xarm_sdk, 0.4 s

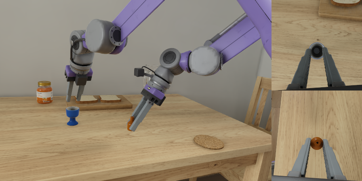R 400 279 63, 4 50 -86, 100 -7 0, 27. L 584 448 107, 50 11 -86, 23 -97 0, 26. Camera -142 486 303, 91 -35 -21, -35 -93 7
right.set_servo_cartesian([400.5, 279.2, 62.5, -180.0, -30.3, 85.7])
right.set_gripper_position(285)
left.set_servo_cartesian([583.5, 448.3, 106.6, 179.8, -31.0, 13.1])
left.set_gripper_position(280)

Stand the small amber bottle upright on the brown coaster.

right.set_servo_cartesian([375.2, 164.4, 68.5, -180.0, -30.0, 88.4])
right.set_gripper_position(1)
left.set_servo_cartesian([573.4, 445.9, 129.3, 179.8, -31.1, 13.1])
